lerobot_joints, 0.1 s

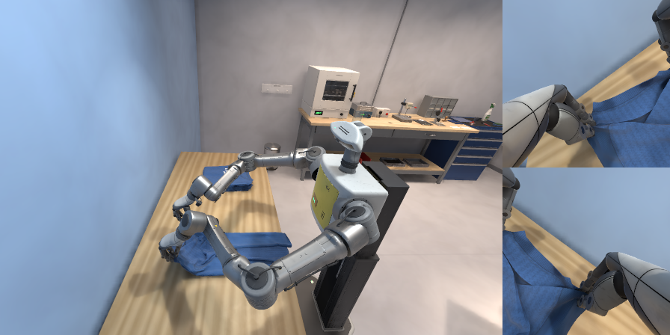R joints 66 37 -68 89 43 -72 68, 766 -109 130, -5 0 -100, 100 0 -5, 1, tips 16 38 135, 26 54 136, 7 58 136, -11 52 132. L joints 65 36 -66 88 42 -73 67, 766 103 129, -5 0 -100, -100 0 5, 0, tips 17 -43 135, 26 -55 136, 7 -55 137, -11 -51 131. Torso joints 740. Base. Camera 535 771 963, -9 -86 -50, -100 6 7
{"right_j1.pos": 65.7, "right_j2.pos": 37.4, "right_j3.pos": -67.8, "right_j4.pos": 88.8, "right_j5.pos": 42.8, "right_j6.pos": -72.0, "right_j7.pos": 68.5, "right_grip.pos": 1, "right_thumb_x.pos": 16.4, "right_thumb_y.pos": 38.2, "right_thumb_z.pos": 135.1, "right_index_x.pos": 25.6, "right_index_y.pos": 53.8, "right_index_z.pos": 135.6, "right_middle_x.pos": 7.5, "right_middle_y.pos": 57.6, "right_middle_z.pos": 136.1, "right_ring_x.pos": -11.3, "right_ring_y.pos": 52.3, "right_ring_z.pos": 131.7, "left_j1.pos": 64.7, "left_j2.pos": 36.0, "left_j3.pos": -65.8, "left_j4.pos": 88.2, "left_j5.pos": 41.9, "left_j6.pos": -73.1, "left_j7.pos": 67.3, "left_grip.pos": 0, "left_thumb_x.pos": 17.3, "left_thumb_y.pos": -43.1, "left_thumb_z.pos": 134.8, "left_index_x.pos": 26.3, "left_index_y.pos": -54.6, "left_index_z.pos": 135.9, "left_middle_x.pos": 6.9, "left_middle_y.pos": -54.7, "left_middle_z.pos": 137.1, "left_ring_x.pos": -11.3, "left_ring_y.pos": -51.2, "left_ring_z.pos": 131.5, "t1.pos": 740.1, "forward.pos": 0.0, "left.pos": 0.0, "turn_left.pos": 0.0}

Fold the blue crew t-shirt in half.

{"right_j1.pos": 65.7, "right_j2.pos": 39.8, "right_j3.pos": -66.9, "right_j4.pos": 94.6, "right_j5.pos": 41.2, "right_j6.pos": -74.5, "right_j7.pos": 70.8, "right_grip.pos": 0, "right_thumb_x.pos": 21.4, "right_thumb_y.pos": 75.2, "right_thumb_z.pos": 118.1, "right_index_x.pos": 19.7, "right_index_y.pos": 34.0, "right_index_z.pos": 125.4, "right_middle_x.pos": 6.0, "right_middle_y.pos": 46.1, "right_middle_z.pos": 129.7, "right_ring_x.pos": -11.1, "right_ring_y.pos": 50.9, "right_ring_z.pos": 131.7, "left_j1.pos": 65.2, "left_j2.pos": 38.6, "left_j3.pos": -66.0, "left_j4.pos": 94.1, "left_j5.pos": 40.7, "left_j6.pos": -75.2, "left_j7.pos": 70.4, "left_grip.pos": 0, "left_thumb_x.pos": 21.1, "left_thumb_y.pos": -77.3, "left_thumb_z.pos": 118.7, "left_index_x.pos": 19.6, "left_index_y.pos": -34.2, "left_index_z.pos": 126.4, "left_middle_x.pos": 5.6, "left_middle_y.pos": -41.7, "left_middle_z.pos": 129.7, "left_ring_x.pos": -11.3, "left_ring_y.pos": -51.9, "left_ring_z.pos": 131.5, "t1.pos": 739.1, "forward.pos": 0.1, "left.pos": -0.1, "turn_left.pos": 0.0}
